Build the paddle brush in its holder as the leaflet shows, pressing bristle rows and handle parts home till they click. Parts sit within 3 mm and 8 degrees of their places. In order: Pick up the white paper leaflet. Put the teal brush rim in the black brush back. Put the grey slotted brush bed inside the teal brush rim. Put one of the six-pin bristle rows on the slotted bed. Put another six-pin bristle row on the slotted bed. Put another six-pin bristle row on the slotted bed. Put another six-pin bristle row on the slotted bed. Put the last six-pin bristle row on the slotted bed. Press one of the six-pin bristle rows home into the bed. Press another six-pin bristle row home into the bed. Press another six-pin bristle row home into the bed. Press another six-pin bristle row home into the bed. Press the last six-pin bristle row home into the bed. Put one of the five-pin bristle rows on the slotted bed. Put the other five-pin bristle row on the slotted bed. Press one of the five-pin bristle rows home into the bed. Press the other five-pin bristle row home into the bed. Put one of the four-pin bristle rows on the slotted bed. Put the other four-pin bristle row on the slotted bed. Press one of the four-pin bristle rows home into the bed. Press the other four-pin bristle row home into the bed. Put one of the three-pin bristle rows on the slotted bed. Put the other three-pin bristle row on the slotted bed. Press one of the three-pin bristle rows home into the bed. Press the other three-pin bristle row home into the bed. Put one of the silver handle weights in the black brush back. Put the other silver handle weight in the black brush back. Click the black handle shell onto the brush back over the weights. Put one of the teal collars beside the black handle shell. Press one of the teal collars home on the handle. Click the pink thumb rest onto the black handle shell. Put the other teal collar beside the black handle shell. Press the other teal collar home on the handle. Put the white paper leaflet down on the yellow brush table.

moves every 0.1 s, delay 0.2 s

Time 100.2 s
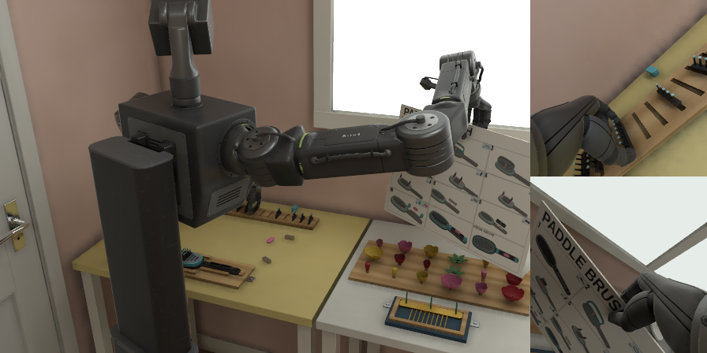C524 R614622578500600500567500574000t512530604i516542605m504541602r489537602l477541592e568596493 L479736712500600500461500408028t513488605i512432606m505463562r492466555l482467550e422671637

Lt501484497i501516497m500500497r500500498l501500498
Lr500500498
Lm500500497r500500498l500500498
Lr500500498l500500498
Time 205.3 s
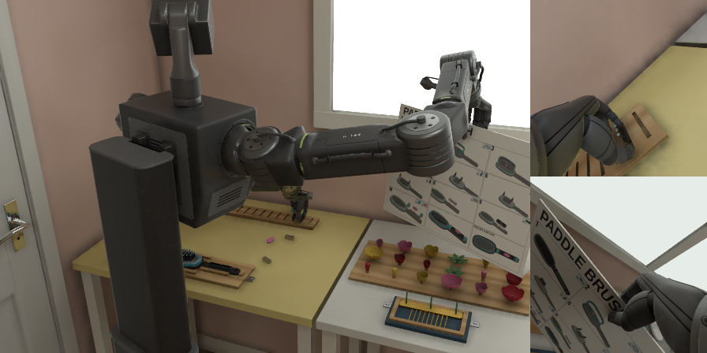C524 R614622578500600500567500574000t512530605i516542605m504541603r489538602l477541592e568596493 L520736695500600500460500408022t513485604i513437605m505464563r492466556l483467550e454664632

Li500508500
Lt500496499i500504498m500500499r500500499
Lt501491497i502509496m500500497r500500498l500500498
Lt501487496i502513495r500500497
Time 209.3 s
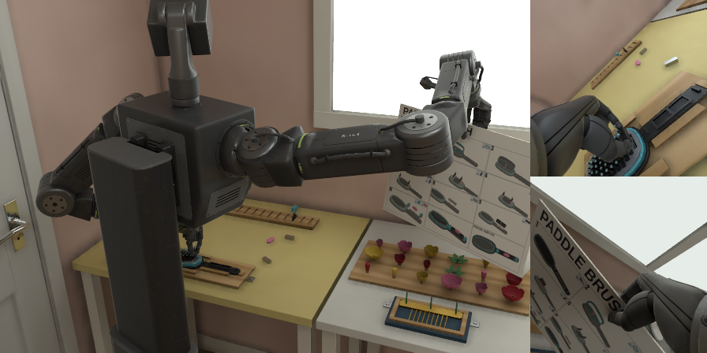C524 R614622578500600500567500574000t512530605i516542605m504541603r489538602l477541592e568595494 L438727628500600500461500408010t513477604i513445604m505462552r492465547l482465543e359659588

hold
hold
hold
hold
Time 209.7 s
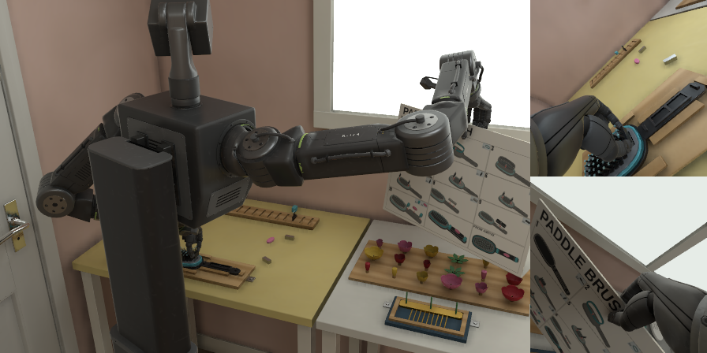C524 R614622578500600500567500574000t512530605i516542605m504541603r489538602l477541592e568596494 L438728628500600500461500408010t513477604i513445604m505462552r492465547l482465543e359659587

hold
hold
hold
hold
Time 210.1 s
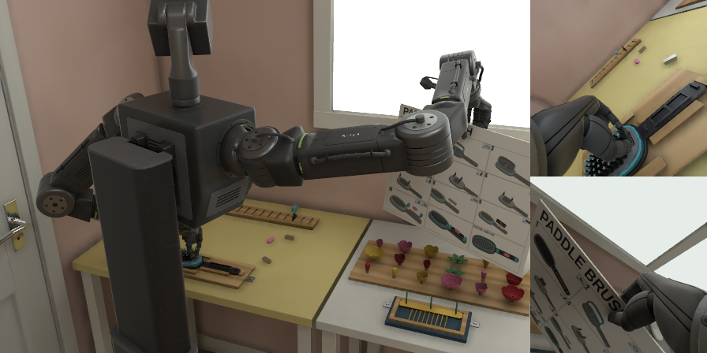C524 R614622578500600500567500574000t512530605i516542605m504541603r489538602l477541592e568595494 L438728628500600500461500408010t513477604i513445604m505462552r492465547l482465543e359659587

hold
hold
L499501500
hold
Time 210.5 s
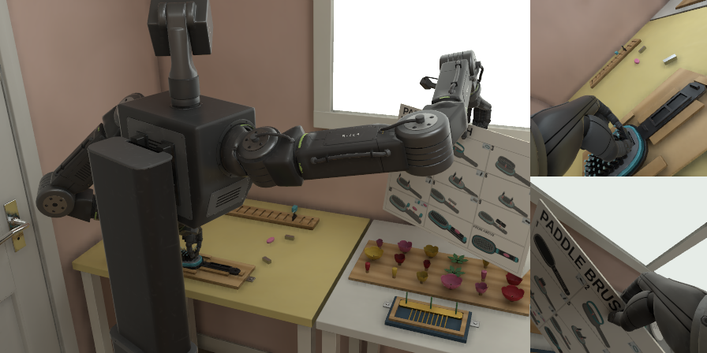C524 R614622578500600500567500574000t512530605i516542605m504541603r489538602l477541592e568596494 L438728628500600500461500408010t513477604i513445604m505462552r492465547l482465543e359659587

hold
hold
L499500500
L499502500
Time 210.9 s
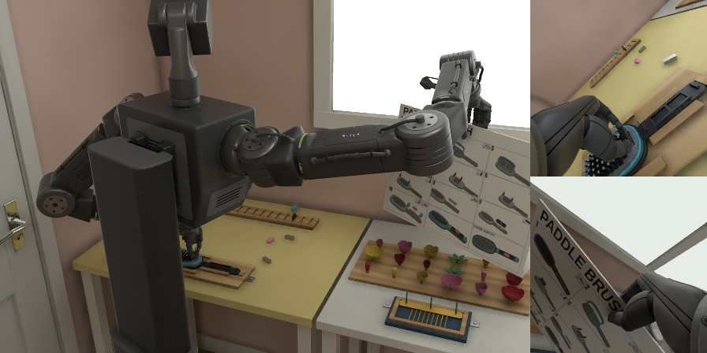C524 R614622578500600500567500574000t512530605i516542605m504541603r489538602l477541592e568596494 L438728628500600500461500408010t513477604i513445604m505462552r492465547l482465543e359660587

L498504500499501500500
L498506500
L498507500499501501500
L498508500
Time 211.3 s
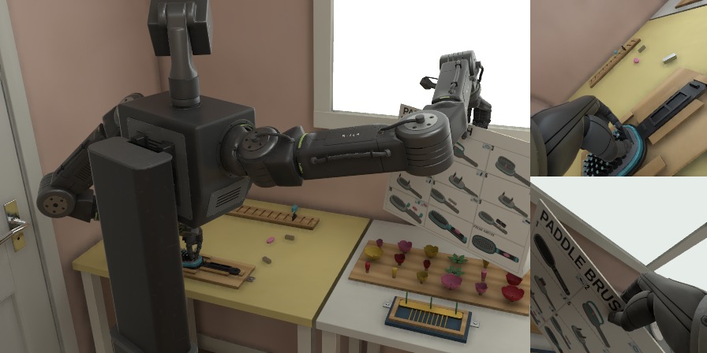C524 R614622578500600500567500574000t512530605i516542605m504541603r489538602l477541592e568596494 L438729628500600499461499408010t513477604i513445604m505462552r492465547l482465543e359660587

L498507500
L499500500
hold
hold
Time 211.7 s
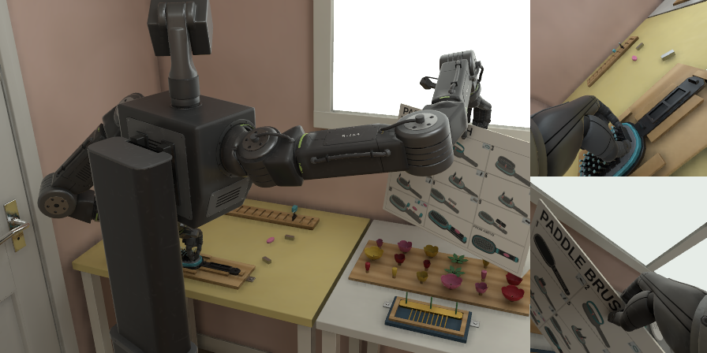C524 R614622578500600500567500574000t512530605i516542605m504541603r489538602l477541592e568595494 L438731628499600499460498408010t512477604i513445604m505462552r492465547l482465543e360660588

hold
hold
L498500499
hold
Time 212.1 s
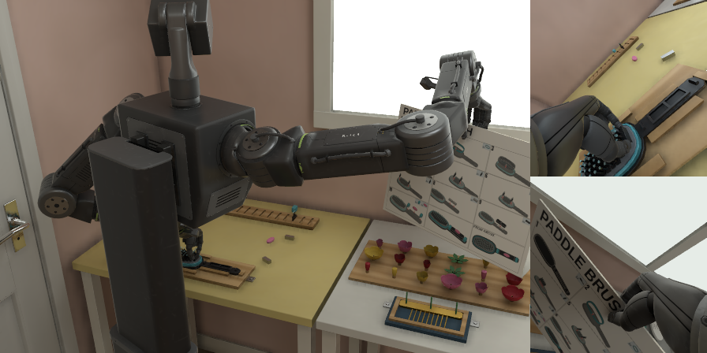C524 R614622578500600500567500574000t512530605i516542605m504541603r489538602l477541592e568596494 L438731628499600498460498408010t512477604i513445604m505462552r492465547l482465543e360660588

L498498499
L499494500
L499493500
hold
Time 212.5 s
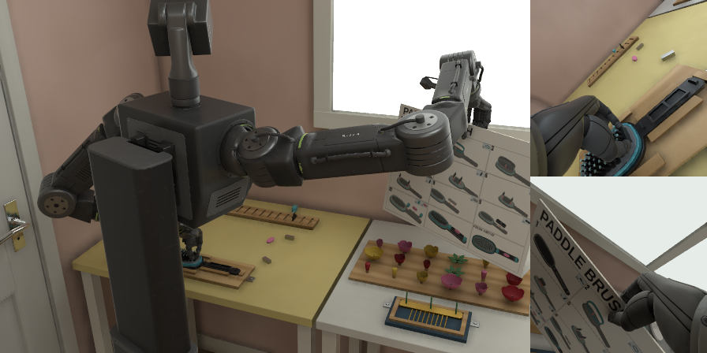C524 R614622578500600500567500574000t512530605i516542605m504541603r489538602l477541592e568595494 L438730628499600498460498408010t512477604i513445604m505462552r492465547l482465543e360660588

hold
hold
Lt501486496i502512498r499499500
hold
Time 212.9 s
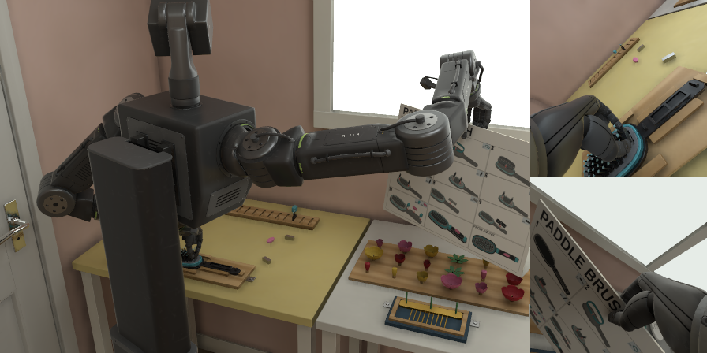C524 R614622578500600500567500574000t512530605i516542605m504541603r489538602l477541592e568596494 L438729628499600498460498408010t512477604i513445604m505462552r492465547l482465543e359660588

hold
Li502514496
hold
hold
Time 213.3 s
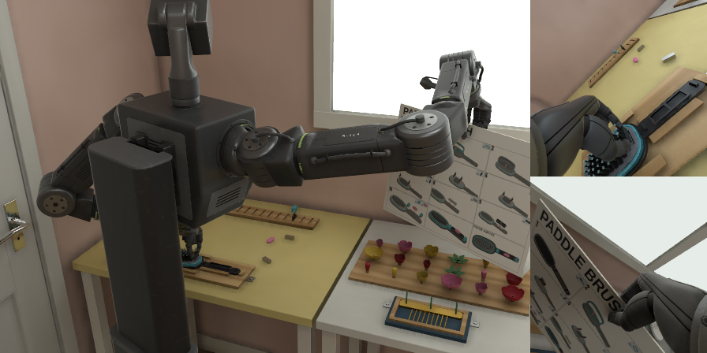C524 R614622578500600500567500574000t512530605i516542605m504541603r489538602l477541592e568595494 L438729628499600498460498408010t512476604i513444606m505462552r491464547l482465543e359660588

L498500499501500499500
L498502499503499498500
L497503498505498497500
L497505498505498497500
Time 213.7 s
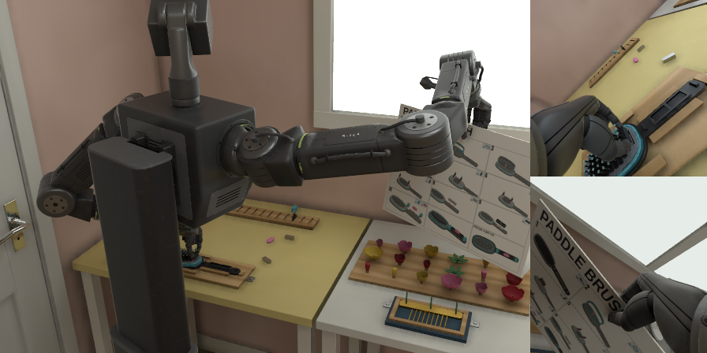C524 R614622578500600500567500574000t512530605i516542605m504541603r489538602l477541592e568596494 L438729628499600499460499408010t512476604i513444606m505462552r491464547l482465543e359660588

L498506498504498498500
L498507499
L499506500
L499505500501500500500
